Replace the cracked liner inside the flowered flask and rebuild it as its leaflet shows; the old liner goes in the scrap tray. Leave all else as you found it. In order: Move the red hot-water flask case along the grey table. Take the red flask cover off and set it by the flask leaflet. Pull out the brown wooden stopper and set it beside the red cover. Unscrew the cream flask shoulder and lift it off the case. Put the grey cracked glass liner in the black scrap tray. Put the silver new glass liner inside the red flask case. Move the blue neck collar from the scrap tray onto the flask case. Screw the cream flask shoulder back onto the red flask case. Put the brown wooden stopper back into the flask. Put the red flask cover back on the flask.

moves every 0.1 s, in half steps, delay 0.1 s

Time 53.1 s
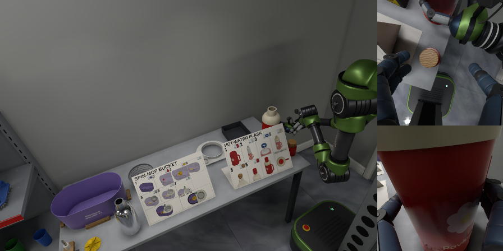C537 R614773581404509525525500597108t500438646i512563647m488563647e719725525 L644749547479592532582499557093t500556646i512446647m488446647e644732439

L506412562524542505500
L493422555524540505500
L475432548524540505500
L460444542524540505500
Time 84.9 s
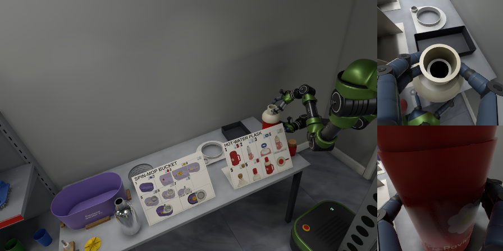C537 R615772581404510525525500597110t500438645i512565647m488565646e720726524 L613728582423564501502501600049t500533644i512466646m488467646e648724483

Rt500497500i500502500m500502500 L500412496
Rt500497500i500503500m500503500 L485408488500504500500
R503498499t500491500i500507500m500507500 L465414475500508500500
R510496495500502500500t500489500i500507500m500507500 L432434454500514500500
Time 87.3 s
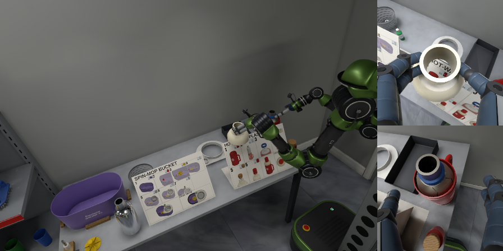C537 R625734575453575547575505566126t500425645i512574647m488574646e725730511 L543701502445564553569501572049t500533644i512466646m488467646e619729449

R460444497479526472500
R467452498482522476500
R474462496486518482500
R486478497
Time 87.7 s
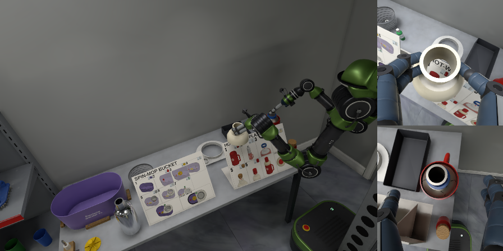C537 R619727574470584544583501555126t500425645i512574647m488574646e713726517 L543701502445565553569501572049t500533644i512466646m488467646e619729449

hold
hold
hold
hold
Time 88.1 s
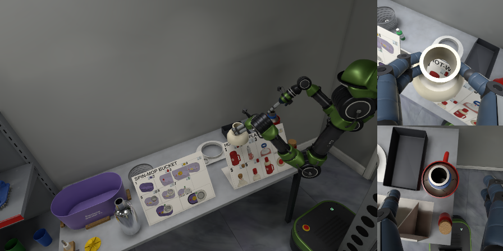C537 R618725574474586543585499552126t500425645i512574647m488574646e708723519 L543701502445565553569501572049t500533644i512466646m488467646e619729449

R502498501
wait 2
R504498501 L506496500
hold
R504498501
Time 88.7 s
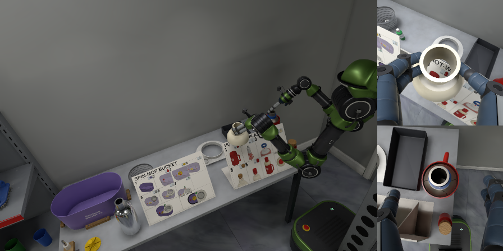C537 R618725574474586543585499553126t500425645i512574647m488574646e708723519 L543701502445565553569501572049t500533644i512466646m488467646e619729449

hold
hold
R497514507t500509500i500491500m500491500 L503498499
R492532516t500512500i500488500m500487500
R485548522497500501500t500512500i500489500m500488500
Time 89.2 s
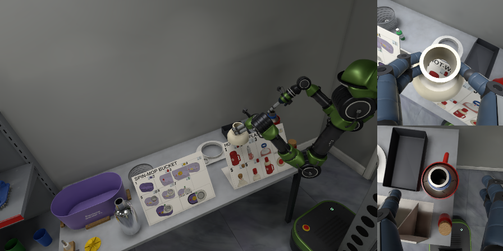C537 R617727576474586543585499553117t500432646i512567647m488566647e708723520 L544701502445565553569501572049t500533644i512466646m488467646e619729449

R483556526t500511500i500489500m500489500
R482554525t500511500i500489500m500488500
R485546522t500511500i500489500m500488500
R490530513t500511500i500489500m500489500
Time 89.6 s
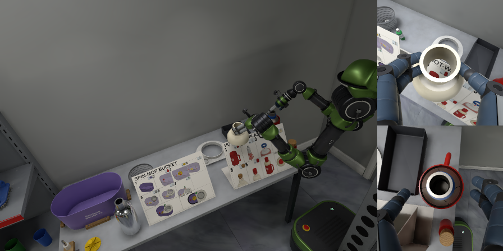C537 R614736580474587542585500553090t500446646i512554647m488552647e708723521 L543701502445565553569501572049t500533644i512466646m488467646e619729449

R498514506t500511500i500489500m500488500
Rt500511500i500489500m500488500
Rt500511500i500489500m500488500
Rt500512500i500488500m500488500
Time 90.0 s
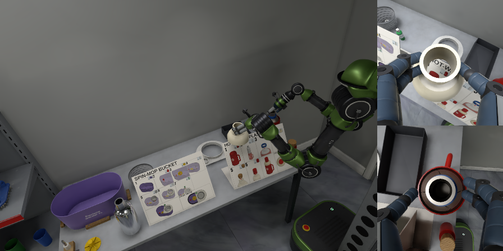C537 R613738581474587542585500553068t500457646i512543647m488540647e708723521 L543701502445565553569501572049t500533644i512466646m488467646e619729449

Rt500512500i500488500m500488500
Rt500512500i500488500m500488500
Rt500506500i500489500m500495500
Ri500494500m500499500
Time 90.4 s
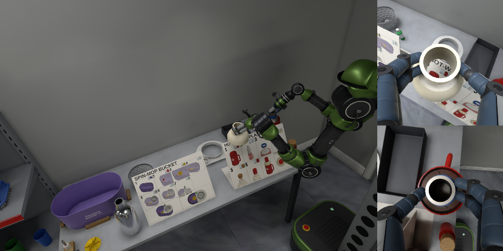C537 R613738581474587542585500553041t500470646i512529647m488528647e708723521 L543701502445565553569501572049t500533644i512466646m488467646e619729449

Rt500507498i500496499m500494499
Rt500521493i500486495m500484495
Rt500526491i500482494m500480494
Rt500524491
Ri500482494
R503486499t500528489i500478493m500477493
R503464499t500531487i500475491m500474491
R502436501t500532486i500474491m500473490
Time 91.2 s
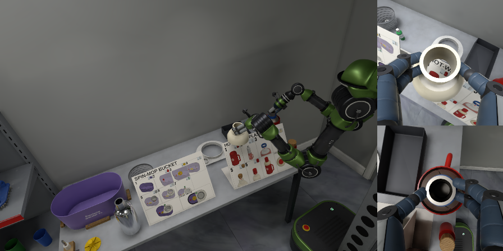C537 R613738581474587542585500553038t500472645i512527647m488527647e708723521 L543701502445565553569501572049t500533644i512466646m488467646e619729449

R503412499
R503394499
R503390497t500531487
R503388499
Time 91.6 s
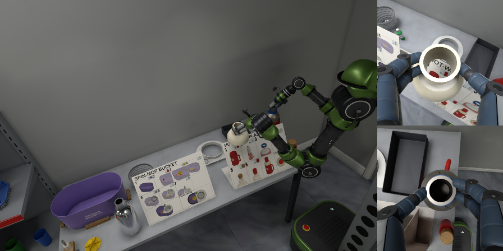C537 R613726581474587542585500553037t500473645i512527647m488527647e704721523 L543701502445565553569501572049t500533644i512466646m488467646e619729449

R504390500
R504390500
R504390500
R503390497
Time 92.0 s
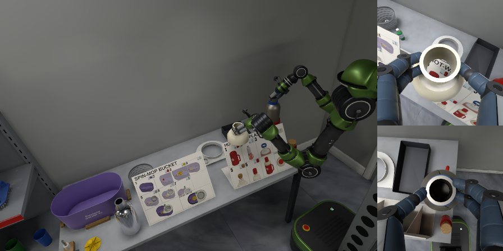C537 R613705581474587542585500553037t500473645i512527647m488527647e695713530 L543701502445565553569501572049t500533644i512466646m488467646e619729449

R503390497
R488394493500498500500 Lt500467489i500530490m500529491
R461402489500492500500
R430418481500486500500
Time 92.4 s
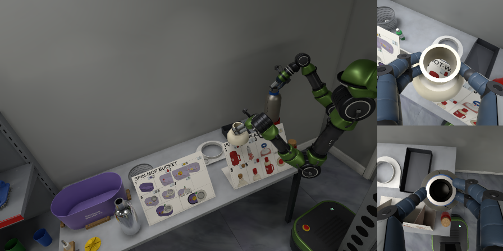C537 R612688581474587542585500553037t500473645i512527647m488527647e685704535 L544701502445565553569501572049t500533644i512467646m488467646e619729449

R402438475500478500500
R389470472500474500500 L503498499
R385506470500472500500
R394544474500472500500
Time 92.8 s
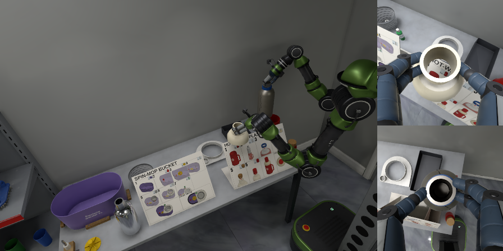C537 R598679577470587539579499561037t500473645i512527647m488527647e677695537 L543701502445565552569501572049t500533644i512467646m488467646e619729449

R409576475500472500500
R422596480500472500500
R428608481499472502500
R434612483501474503500
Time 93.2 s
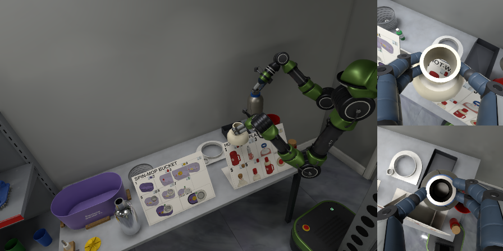C537 R580689573466588534568499573037t500473645i512527647m488527647e673692534 L543701502445565553569501572049t500533644i512467646m488467646e619729449

R437616484501476503500
R448618486502480501500
R464618488500486500500
R481612493
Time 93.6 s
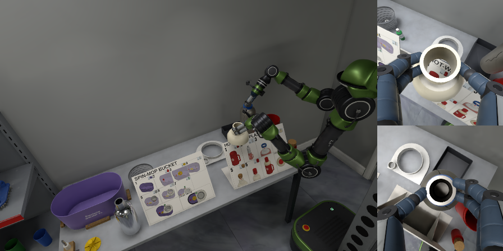C537 R568711570461588528556498583037t500473645i512527647m488527647e672692532 L543701502445565553569501572049t500533644i512467646m488467646e619729449

R495606496499496502500
R503598499
R506588500
R504570500
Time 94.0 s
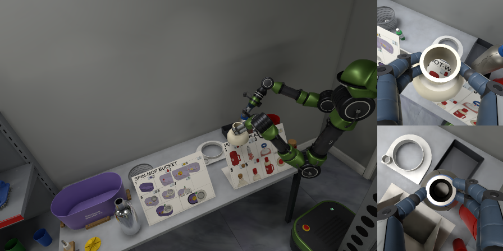C537 R566729570460588527554499584037t500473645i512527647m488527647e674695531 L543701502445565553569501572049t500533644i512467646m488467646e619729449

R505550498
R503528497
hold
hold
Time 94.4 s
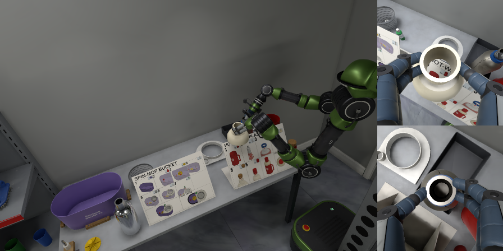C537 R566738570460588527554499584037t500473645i512527647m488527647e675697531 L543701502445565553569501572049t500533644i512467646m488467646e619729449

R504498500
R504498500
hold
R504500500t500523492i500480494m500479494
R503500499500498500500t500508498i500493498m500493498
Rt500499500i500501500m500501500
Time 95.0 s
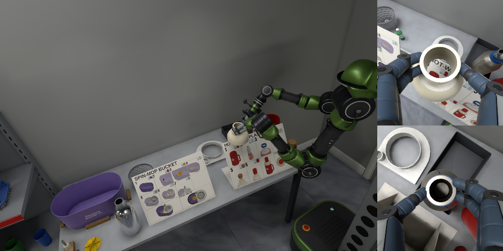C537 R566738570460587527554499584038t500472645i512528647m488527647e675697531 L543701502445565553569501572049t500533644i512467646m488467646e619729449

Rt500498500i500502500m500502500
Rt500497500i500503500m500503500
Rt500497500i500504500m500504500
R504498500t500488500i500512500m500513500
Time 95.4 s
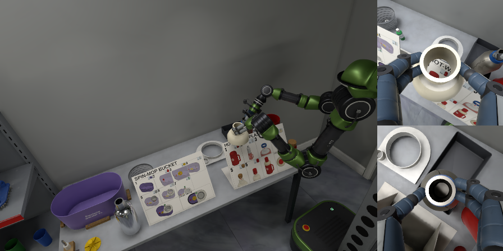C537 R566739570460588526553499585045t500469645i512531647m488530647e675696531 L543701502445565553569501572049t500533644i512467646m488467646e619729449

R508488497t500477500i500519500m500519500
R514476492500502500500t500473500i500523500m500523500
R523454485t500483500
R529436475503502503500t500493500
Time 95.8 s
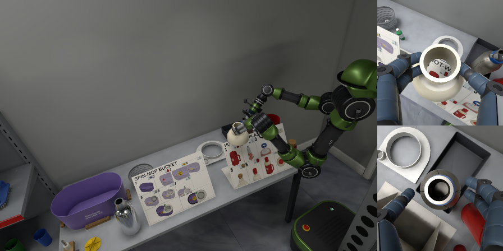C537 R567735569460588527554499584092t500443645i512553647m488552647e676698530 L543701502445565553569501572049t500533644i512467646m488467646e619729449

R519430458508500514500
R502436441514498525500
R482456431519498533500
R467472429524498537500
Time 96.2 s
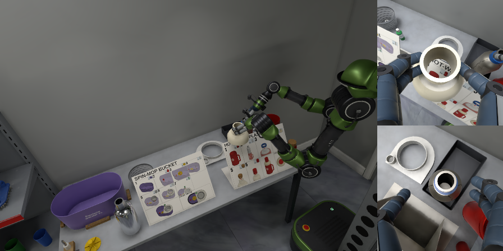C537 R568725561450580532553499585096t500442645i512556647m488556647e681706524 L544701502445565553569501572049t500533644i512467646m488467646e619729449

R462484432525498540500
R460490437523498539500
R467492446519498533500
R476494458515498527500
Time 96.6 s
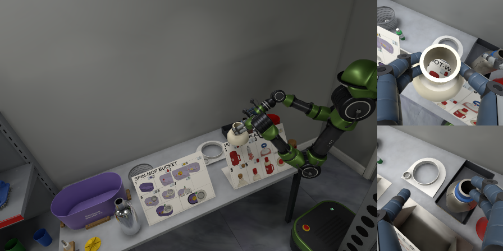C537 R560723550434563541553500585096t500442645i512556647m488556647e685712516 L543701502445565553569501572049t500533644i512467646m488467646e619729449

R486494475
R494498487505500508500
R500496496
hold
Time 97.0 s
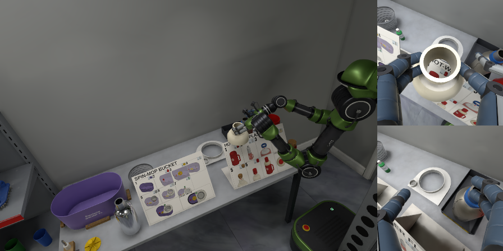C537 R558722547430556543552500585096t500442645i512556647m488556647e687713514 L543701502445565553569501572049t500533644i512467646m488467646e619729449

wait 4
R503498497
hold
hold
B499503501
R504498500 B497511502
